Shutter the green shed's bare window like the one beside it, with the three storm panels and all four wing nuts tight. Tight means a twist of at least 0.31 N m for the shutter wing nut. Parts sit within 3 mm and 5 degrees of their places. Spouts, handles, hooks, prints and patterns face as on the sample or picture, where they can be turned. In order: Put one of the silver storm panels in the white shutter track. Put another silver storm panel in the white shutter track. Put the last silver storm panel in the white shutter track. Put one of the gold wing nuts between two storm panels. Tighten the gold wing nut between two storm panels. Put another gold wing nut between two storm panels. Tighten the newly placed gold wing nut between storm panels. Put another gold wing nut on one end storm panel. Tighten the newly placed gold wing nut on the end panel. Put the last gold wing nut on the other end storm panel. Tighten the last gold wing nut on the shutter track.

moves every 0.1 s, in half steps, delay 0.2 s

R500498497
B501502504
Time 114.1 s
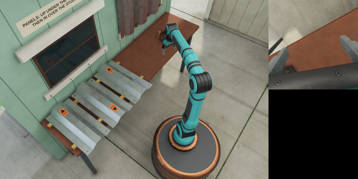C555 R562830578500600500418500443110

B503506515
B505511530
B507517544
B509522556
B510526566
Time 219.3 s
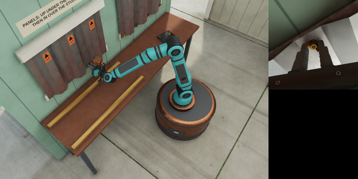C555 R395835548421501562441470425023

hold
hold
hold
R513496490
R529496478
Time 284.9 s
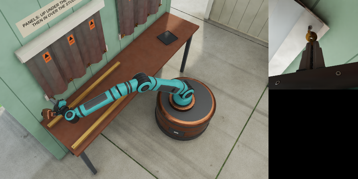C555 R335831460422500562462579452002

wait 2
R502498506
R502498509
R500500513
R499500516
R499502516
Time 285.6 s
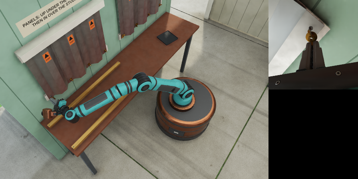C555 R335831461422500562462579452002

R499502516
R496500515
R494500515
R492500513
R492498513
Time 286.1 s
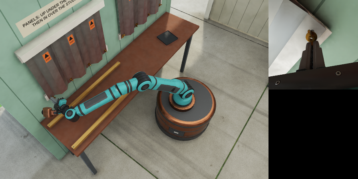C555 R334832463422500562462579452002

R491498512
R491496512
R490496510
R490496510
R493496508
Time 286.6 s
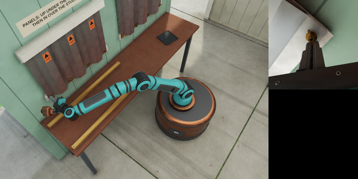C555 R332832466422500562462579452002

hold
hold
R502494506473500520500
R505490506444500542500
R507490510421500562500
R508490511415500567540
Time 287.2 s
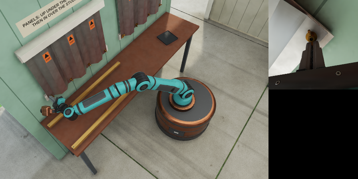C555 R331832466422500562459575448002

R507492510436500551540
R505494506460500530540
R505496504482500513522
R504496502
hold
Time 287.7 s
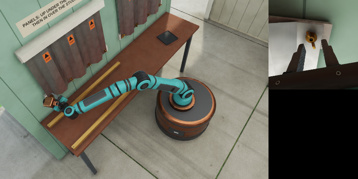C555 R332831468422500562441531425042

R503500500506500495500
R506516505538500471500
R510536510575500443500
R516548518604500419500
R520552523620500407500
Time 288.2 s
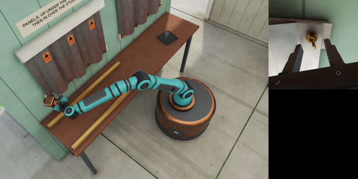C555 R333832468422500562443538427046

R523548528625500400500
R522542526621500404500
R509540508590500430500
R492538486553500457500
R473528465
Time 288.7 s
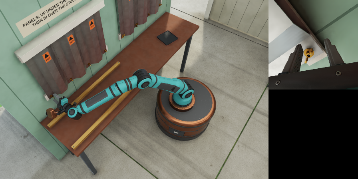C555 R336841472422500562482596477046

R464508452
R466482455
R475460466
R496446491
R512446513
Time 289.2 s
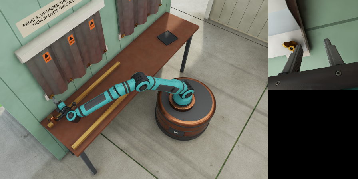C555 R332846467422500562501600500046

R529460536
R539478548
R540506550
R531528542
R513546518
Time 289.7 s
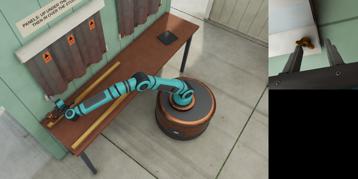C555 R334838469421500562500600500046

R492552493
R476540471
R465522454
R464492452
R470468460
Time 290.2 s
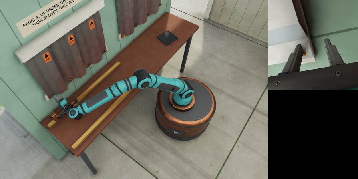C555 R334846470422500562500600500046

R486450481
R505444504
R523454528
R537468545
R540498550
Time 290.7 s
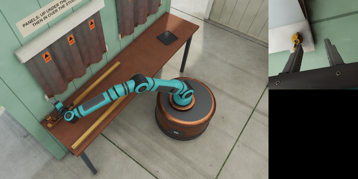C555 R330841465422500562500600500045

R538520547
R520542527
R501550504
R482544479
R467532460
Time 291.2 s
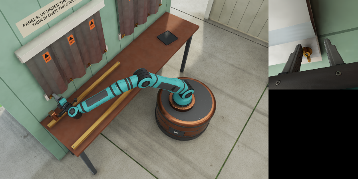C555 R336840473421500562500600500046

R463504451
R465478454
R481456472
R498444494
R518448521
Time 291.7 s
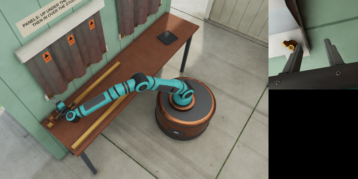C555 R331845467422500562500600500046

R532460539
R540486550
R540510550
R527536535
R508548514
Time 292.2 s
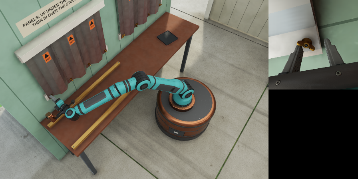C555 R333838469421500562500600500046

R488548487
R472538466
R464514452
R463490451
R475466464
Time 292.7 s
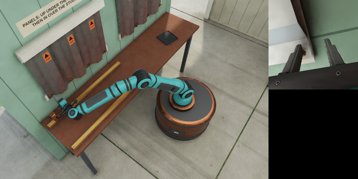C555 R334845471422500562500600500046

R491448484
R511446512
R527454532
R538476547
R540496550
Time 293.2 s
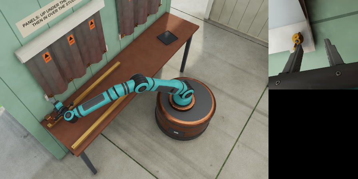C555 R330841466422500562500600500045

R527494535
R507488512
R490478490
R482478479
R486482481
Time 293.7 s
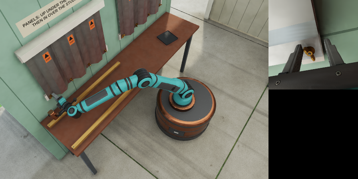C555 R335838473422500562500600500046

R492488489
hold
hold
hold
R498496501500500500487
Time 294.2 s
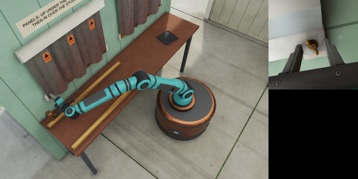C555 R332835470422500562500600500046

R497494502500500500460
R498494504500500500460
R500496503500500500460
R501496502
R503496500500500500471
hold
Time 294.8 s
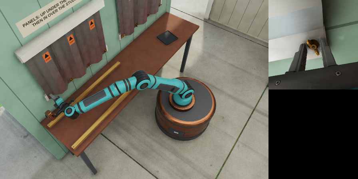C555 R332835470422500562500600500018

R503496500494500505500
R503496500464500529500
R503496500431500555500
R501496502404500575500
R503496500392500586500
R503496500391500588500
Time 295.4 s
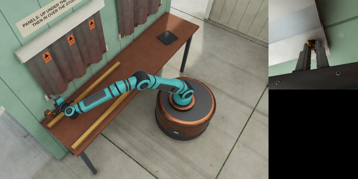C555 R332835470422500562490599486012

R503496500394500585500
R503496500401500578500
R503496500409500571500
R503496500418502564500
R503496500429502556500
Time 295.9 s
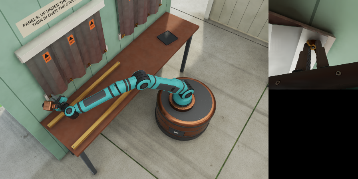C555 R332835470422500562444542429012

R503496500450502540500
R503496500468500524500
hold
R503496500490500507500
hold
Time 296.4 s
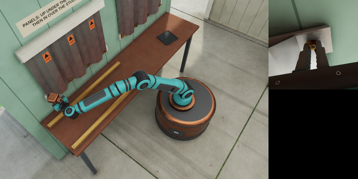C555 R332835470422500562438500422012

hold
R503496500495500504518
hold
hold
hold
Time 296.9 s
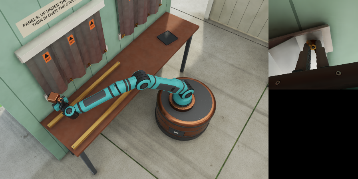C555 R332835470422500562438497422016

hold
hold
R516498488
R536496475500500500503
R559492458499500498500
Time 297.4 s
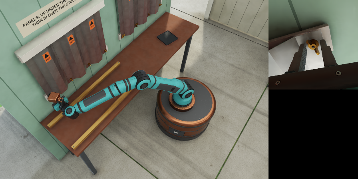C555 R332835470422500562438494422030

R578486451495500494514
R597474447489500486500
R612464446482500476513
R621452448477500470500
R621450451473500468506
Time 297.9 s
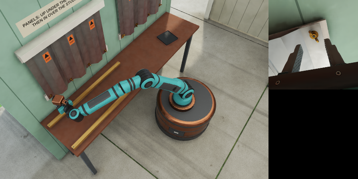C555 R344833462422505562438495422057

R604456459476500471500
R583466467482500476500
R553480480488500484500
R529488488
hold
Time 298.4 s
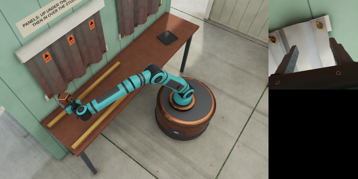C555 R364825453425528559437495423066

hold
hold
hold
hold
hold
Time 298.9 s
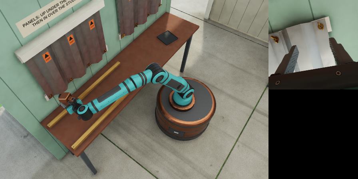C555 R366825452425531559437495423066

hold
hold
hold
hold
hold
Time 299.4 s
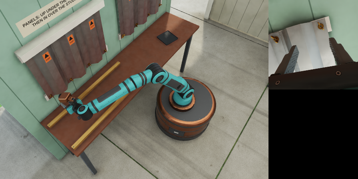C555 R366824452425531559437495423066

hold
hold
hold
hold
hold
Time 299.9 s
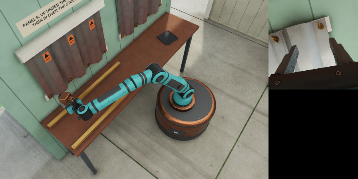C555 R366824452425531559437495423066

done
